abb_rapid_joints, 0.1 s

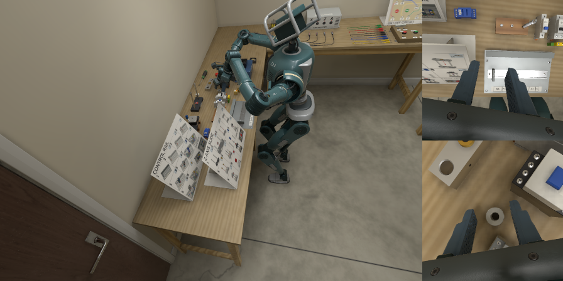R joints 96 25 -116 94 -114 80 122, 534 -169 874, 35 -36 -86, -72 -69 -1, 44. L joints 137 59 -101 121 -69 91 51, 381 217 1160, 31 -7 -95, -19 -98 1, 35. Torso joints 381. Base. Camera 117 1189 1912, 26 -59 -76, -96 -22 -16
T_ROB_R: MoveAbsJ [95.5,24.5,-116.1,94.2,-114.4,80.2,122.4], vmax, fine, tool0;
T_ROB_R: g_MoveTo 44.5;
T_ROB_L: MoveAbsJ [136.7,58.8,-101.2,121.3,-68.7,90.7,51.5], vmax, fine, tool0;
T_ROB_L: g_MoveTo 35.0;
Set_torso [380.7];
Set_base [0.0,0.0,0.0];

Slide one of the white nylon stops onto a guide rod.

T_ROB_R: MoveAbsJ [95.6,24.7,-116.0,94.4,-114.3,80.2,122.3], vmax, fine, tool0;
T_ROB_L: MoveAbsJ [136.7,58.6,-101.2,121.0,-68.5,91.1,51.4], vmax, fine, tool0;
Set_base [0.0,0.1,0.0];
